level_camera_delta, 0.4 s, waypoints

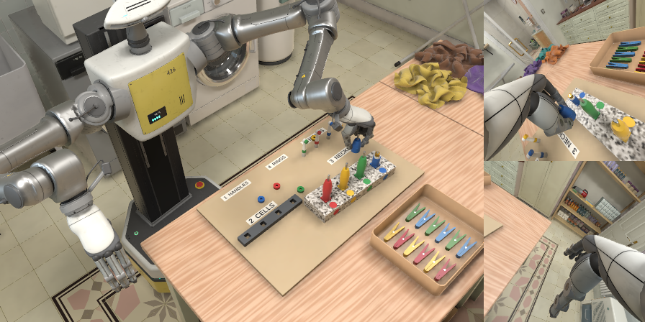R -322 827 490, 0 100 0, 57 0 -82, 104, tips 9 -10 133, 25 112 135, 7 113 135, -11 113 131. L 284 933 915, 1 100 0, -97 1 -22, 11, tips 15 -32 134, 17 -69 135, 7 -48 67, -11 -47 60. Base. Camera 1076, -4 73 68, 100 6 0

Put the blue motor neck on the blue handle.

R500500500500500500500 L565503501501440499489t501488497i502513496m500500500r500501500 B500500500
